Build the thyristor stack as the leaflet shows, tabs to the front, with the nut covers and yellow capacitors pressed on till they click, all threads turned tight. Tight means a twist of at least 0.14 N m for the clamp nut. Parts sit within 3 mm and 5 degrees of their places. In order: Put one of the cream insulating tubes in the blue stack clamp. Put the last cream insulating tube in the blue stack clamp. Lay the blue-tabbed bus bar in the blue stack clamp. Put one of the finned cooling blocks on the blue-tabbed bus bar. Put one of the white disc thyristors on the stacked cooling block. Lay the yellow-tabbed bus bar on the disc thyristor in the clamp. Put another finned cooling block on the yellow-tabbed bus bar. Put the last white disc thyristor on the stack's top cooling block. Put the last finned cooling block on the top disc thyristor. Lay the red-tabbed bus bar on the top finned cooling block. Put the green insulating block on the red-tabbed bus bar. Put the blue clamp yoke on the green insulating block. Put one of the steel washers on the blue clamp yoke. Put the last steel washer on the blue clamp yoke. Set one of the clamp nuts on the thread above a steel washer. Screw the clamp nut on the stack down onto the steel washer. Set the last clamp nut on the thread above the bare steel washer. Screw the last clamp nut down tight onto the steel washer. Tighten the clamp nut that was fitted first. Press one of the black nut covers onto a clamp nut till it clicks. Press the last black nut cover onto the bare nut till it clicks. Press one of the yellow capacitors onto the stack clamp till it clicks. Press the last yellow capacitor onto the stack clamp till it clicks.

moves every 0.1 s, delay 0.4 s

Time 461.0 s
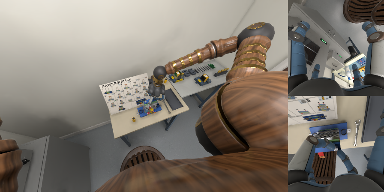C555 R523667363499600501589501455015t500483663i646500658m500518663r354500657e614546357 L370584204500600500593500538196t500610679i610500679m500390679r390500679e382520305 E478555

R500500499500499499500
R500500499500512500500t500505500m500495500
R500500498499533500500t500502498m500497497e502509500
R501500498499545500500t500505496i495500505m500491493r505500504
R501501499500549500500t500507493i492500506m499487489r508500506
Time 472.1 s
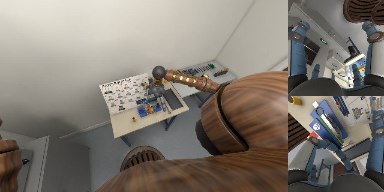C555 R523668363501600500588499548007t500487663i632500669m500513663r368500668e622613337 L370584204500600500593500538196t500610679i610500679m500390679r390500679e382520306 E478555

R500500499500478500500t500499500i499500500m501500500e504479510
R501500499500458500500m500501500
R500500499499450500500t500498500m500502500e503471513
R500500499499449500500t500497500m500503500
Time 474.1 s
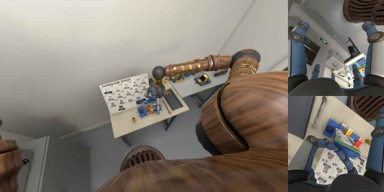C555 R523668362501600500405501470014t500483662i643500660m500517663r354500658e622568353 L370584204500600500593500538196t500610679i610500679m500390679r390500679e382520305 E478555

R500499498500452500500
R500499498499452500500
R500499499499452500500e492483505
R500499500500452500500
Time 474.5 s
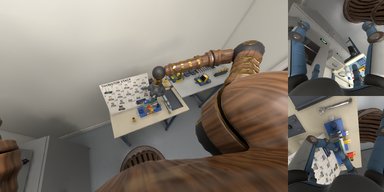C555 R523668363501600501450501413014t500483662i646500657m500517663r354500658e619560355 L370584204500600500593500538196t500610679i610500679m500390679r390500679e382520305 E478555

R501499499500451500500
R500499498500451500500e491484504
R500499499500452500500
R500499499500452500500
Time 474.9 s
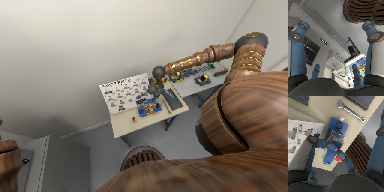C555 R523668363501600500521500402014t500483662i646500657m500517663r354500658e616553357 L370584204500600500593500538196t500610679i610500679m500390679r390500679e382520305 E478555

R500499499500464500500
R501499499500484500500
hold
hold
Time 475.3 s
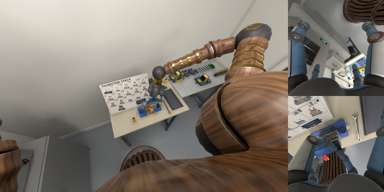C555 R523668362501600501582500442014t500483662i646500657m500517663r354500658e613546358 L370584204500600500593500538196t500610679i610500679m500390679r390500679e382519305 E478555

R500500499500500500500
R500500499500493500500t500505500m500495500
R500500499499490500500
R500500499500510501500t500505500m500495500e500503500
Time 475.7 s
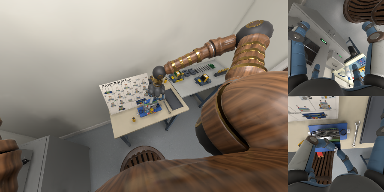C555 R523668362501600501589500455014t500483662i646500657m500517663r354500658e613545358 L370584204500600500593500538196t500610679i610500679m500390679r390500679e382519305 E478555

R500500499500535501500t500500499m500499500
R501500498500547500500t500503498i497500502m500494496r502500502
R501501499501550500500i494500505r504500503e505516499
R500501499501549500500t500504498i494500505r504500504
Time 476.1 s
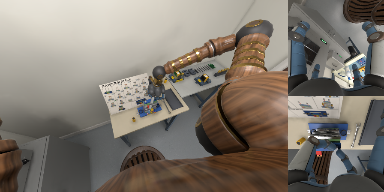C555 R523668363500600500589500455008t500487663i646500657m500514664r354500658e613545358 L370584204500600500593500538196t500610679i610500679m500390679r390500679e382519305 E478555

R500500499500549500500r504500503
R500500499500549500500i495500504r505500504
R500501499501549500500i495500504e505518498
R500501498501548500500r505500503
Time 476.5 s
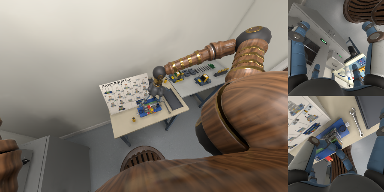C555 R523668363500600501537501407007t500487663i641500661m500513663r358500661e616552357 L370584204500600500593500538196t500610679i610500679m500390679r390500679e382520306 E478555

R500501498501548500500
R500501499500549500500e505520497
R500501499500549500500
R500501499501548500500
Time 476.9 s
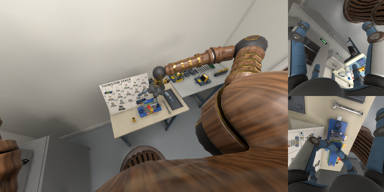C555 R523668363500600501465501406007t500487663i636500666m500514663r363500665e619559355 L370584204500600500593500538196t500610679i610500679m500390679r390500679e382520306 E478555

R500501499501548500500e503519497
R500501499500549500500
R500501499500549500500
R500501499501548500500
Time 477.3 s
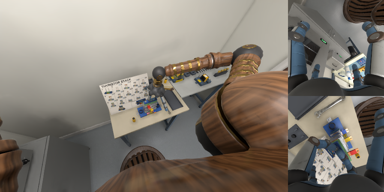C555 R523669363501600501411501455007t500487663i635500666m500514663r365500666e622569353 L370584204500600500593500538196t500610679i610500679m500390679r390500679e382520306 E478555

R500501499501548500500e502522495
R500501499501549500500
R500501499500549500500
R500501499500549500500e502524493
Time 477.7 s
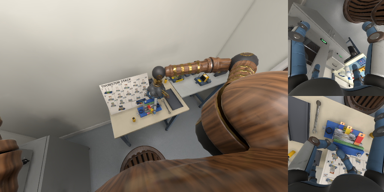C555 R523668363501600501404501527007t500487663i635500666m500514663r365500666e623577351 L370584204500600500593500538196t500610679i610500679m500390679r390500679e382520306 E478555

R500501499501549500500
R500501499501550500500
R500501499501551500500e499527491
R500501499501551500500
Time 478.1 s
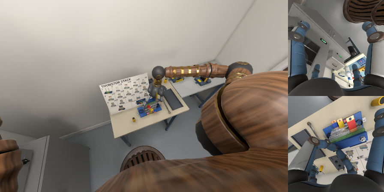C555 R523668363502600500447501585007t500487663i635500666m500514663r365500666e624587348 L370584204500600500593500538196t500610679i610500679m500390679r390500679e382520306 E478555

R500501499501551500500e496527491
R500501499501551500500
R501501499501551500500e496529488
R501501498500548500500
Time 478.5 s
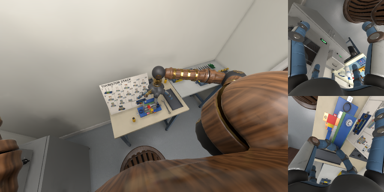C555 R523669363501600500521500598007t500487663i635500666m500514663r365500666e624599343 L370584204500600500593500538196t500610679i610500679m500390679r390500679e382520306 E478555

R500501499500530500500
R500501499m497494496r500500501
Rt500504497i499500501r501500501
Ri498500502r502500502
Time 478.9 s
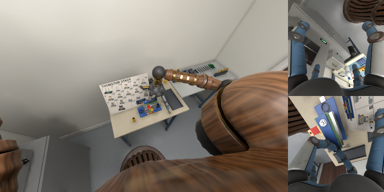C555 R523668363501600499583500556007t500487663i635500666m501514663r365500666e623611338 L370584204500600500593500538196t500610679i610500679m500390679r390500679e382520306 E478555

Rt500503498i498500501m499495497
Rt500501499i499500500m500498499r499500500
R501500498500496500500t500499500i501500499m501500500r498500499
R500500498500478500500t500498500m500502500r499500499e504486507
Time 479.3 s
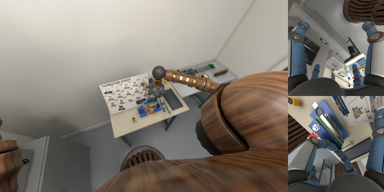C555 R523669363501600499588500548007t500487663i635500667m500514663r366500667e622613337 L370584204500600500593500538196t500610679i610500679m500390679r390500679e382520306 E478555

R500500499500458501500t500498500i502500499m500503500r498500498
R500499499500450501500t500497500m500503500e505471512
R500499499500450500500r495500496
R500499499500451500500
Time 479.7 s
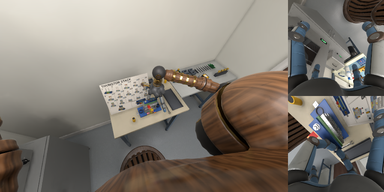C555 R523668363501600499580500560009t500486663i635500667m501514663r365500667e623610338 L370584204500600500593500538196t500610679i610500679m500390679r390500679e382520306 E478555

R500499499499451500500i504500497r492500494e501474511
R501499499499451500500i507500494r493500495
R500499499499451501500i508500493
R500499499499451501500i506500495r495500496e499476509
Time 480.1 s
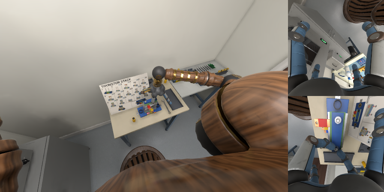C555 R523669363501600500517500598015t500483663i636500666m501517663r367500668e624598343 L370584204500600500593500538196t500610679i610500679m500390679r390500679e382520306 E478555

R500499499500451500500i504500497r494500495
R500499499500451500500i502500498r494500495
R500499498499451500500i501500499r496500496e498478508
R500499499499451501500
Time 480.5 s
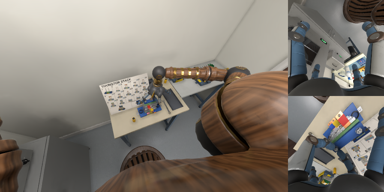C555 R523669362501600499446501584015t500483663i643500660m501517663r360500663e625587347 L370584204500600500593500538196t500610679i610500679m500390679r390500679e382520306 E478555

R500499499500451501500m499500500r497500498
R501499499500451500500r497500497e496479507
R500499499500451500500
R500499499500451500500
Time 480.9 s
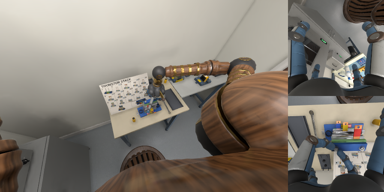C555 R523668362500600499403501524015t500483663i646500658m501517663r357500660e624578350 L370584204500600500593500538196t500610679i610500679m500390679r390500679e382520305 E478555

R500499499500451500500e493480507
R500499499499451500500
R500499499499451500500
R500499499500451501500e492483505
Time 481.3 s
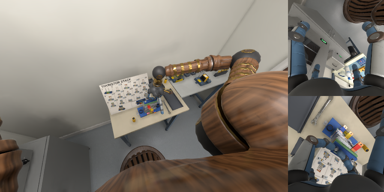C555 R523669362501600500413500452015t500483663i646500657m500517663r354500658e622569353 L370584204500600500593500538196t500610679i610500679m500390679r390500679e382520305 E478555

R500499499500451501500
R501499499500455500500
R500499499500472500500
hold
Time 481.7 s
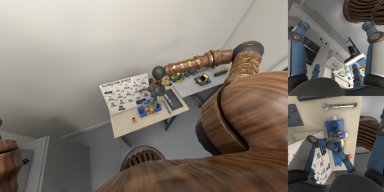C555 R523669362501600499469500405015t500483663i646500657m500517663r354500657e619561355 L370584204500600500593500538196t500610679i610500679m500390679r390500679e382520305 E478555

R500500498500499500500
hold
Rt500502500m500497500
Rt500505500m500495500
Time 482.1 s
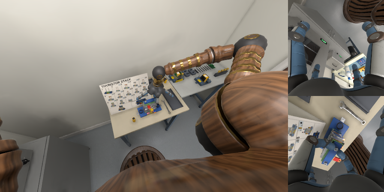C555 R523669363501600500513499401015t500483663i646500657m500517663r354500657e618556356 L370584204500600500593500538196t500610679i610500679m500390679r390500679e382520305 E478555

R500499499500500501500m500495500
Rt500502500m500495500
Rt500504497i499500501m500493495r501500501
Rt500507494i494500505m500489490r505500505
Rt500505496i493500506m500493493r507500506
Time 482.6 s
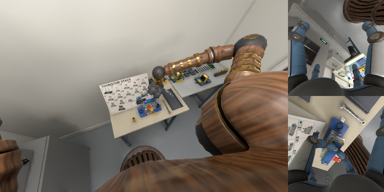C555 R523669362501600500512499401009t500485663i646500657m500514663r354500657e618557356 L370584204500600500593500538196t500610679i610500679m500390679r390500679e382520305 E478555

Rt500504498i493500505m500495497
Rm500494497r502500502
Rt500504498i498500502r502500501
Rm500495497
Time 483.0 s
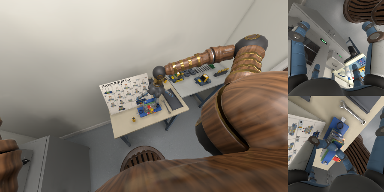C555 R523669362500600499513499401006t500486662i643500660m500513662r356500660e618557356 L370584204500600500593500538196t500610679i610500679m500390679r390500679e382520306 E478555

R501501499501504500500r501500500
R501501499501520500500i500499500
R500501499500538500500i501500499e504514498
R500501499500548500500
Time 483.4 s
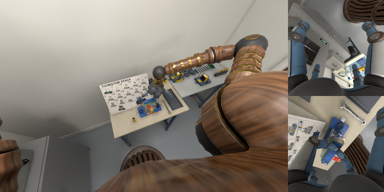C555 R523668362500600499513499401006t500487663i638500664m500513663r362500664e618557356 L370584204500600500593500538196t500610679i610500679m500390679r390500679e382520306 E478555

R501501499500550500500
R501501499500550500500t500505497i499500500m499493496r501500501e505519496
R501501499500551500500
R501501499500551500500t500506495i498500501m499491494r502500502
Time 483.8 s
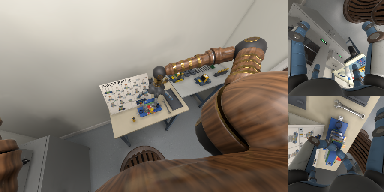C555 R523668363500600500474500403007t500487663i638500664m501513663r362500663e620561355 L370583204500600500593500538196t500610679i610500679m500390679r390500679e382519306 E478555

R500501498500550500500e503521496
R500501499500550500500t500507495i498500502m499489493r502500502
R500501499500550500500
R500501499500550500500t500508494i498500502m499488492r502500501e501522495
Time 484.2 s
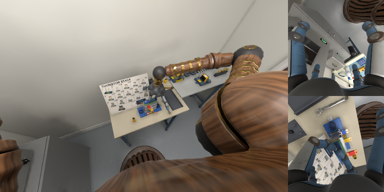C555 R523669363500600500415500448007t500487663i637500664m500513663r362500664e623571352 L370584204500600500593500538196t500610679i610500679m500390679r390500679e382520306 E478555

R501501499500550500500
R501501499500551500500t500509493i498500501m499486490r502500501
R500501498500548500500e499524494
R500501498500531500500t500510492i498500501m499485489r502500501
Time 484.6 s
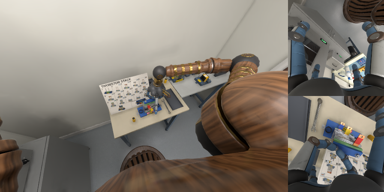C555 R523668363500600500402500520007t500487663i636500666m500513663r364500666e624579349 L370583204500600500593500538196t500610679i610500679m500390679r390500679e382519306 E478555

R501501499500512500500
Rt500511492i498500501m500484488r502500501
Rt500511491i498500502m499483487r502500501
hold
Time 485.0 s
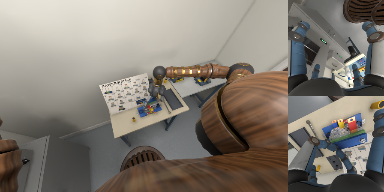C555 R523668363500600500438500579006t500487663i633500667m500513663r366500667e625587347 L370584204500600500593500538196t500610679i610500679m500390679r390500679e382520306 E478555

Rt500512491i498500501m500481486r502500501
hold
R501501499500502500500t500513490i498500501m500480485r502500502
R501501499500512500500t500513489i499500501m500479484
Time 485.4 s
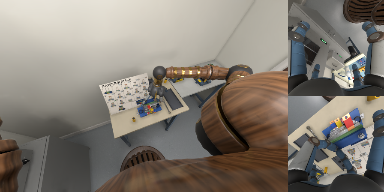C555 R523668363500600500442500582006t500487663i632500668m499513663r369500668e626588346 L370584204500600500593500538196t500610679i610500679m500390679r390500679e382520306 E478555

R501501499500525499500
R501501499500531499500t500514488i498500501m500478482r502500501
R501501499500532500500e499515495
R501501499500533500500t500515487i498500501m500477481r502500501
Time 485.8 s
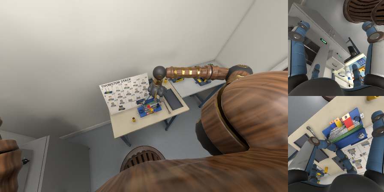C555 R523668363499600500448500586006t500487663i629500670m499513663r371500670e626589346 L370584204500600500593500538196t500610679i610500679m500390679r390500679e382520306 E478555

R501501499500533500500i498500501m500476480r502500501
R501501499500533500500
R501501498500531500500t500516485i498500501m500475478r502500501e498516495
R501501498500520500500
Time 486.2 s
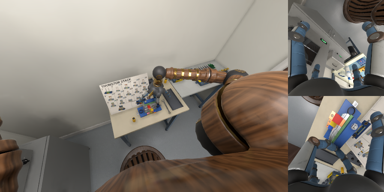C555 R523669363500600500493500600006t500487663i627500671m499513663r373500671e625596344 L370584204500600500593500538196t500610679i610500679m500390679r390500679e382520306 E478555

R500501498500508500500t500517485i498500502m499473477r502500501
Rt500518484i497500502m498473476r502500501
hold
R500501499500501500500t500519483m498472474r502500502
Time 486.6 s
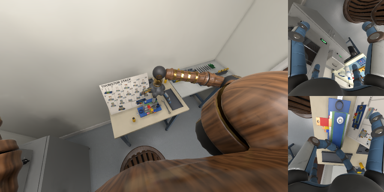C555 R523668363500600500534500594007t500487663i625500672m501513663r375500672e625602341 L370584204500600500593500538196t500610679i610500679m500390679r390500679e382520306 E478555

R501501499500511500500i498500501m498471473r503500502
R501501498500524500500
R500501498500530500500t500520482i498500501m498470472r503500501
R500501499500529500500e495515495
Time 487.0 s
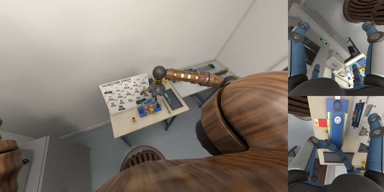C555 R523668363500600500536500593006t500487663i622500674m501513663r377500673e625602341 L370584204500600500593500538196t500610679i610500679m500390679r390500679e382520306 E478555

R500502499500519500500t500521480i498500501m496469470r502500501
Ri497500501m495468468
Rt500522479r502500501
R500502500500501500500t500522478i498500501m494467467
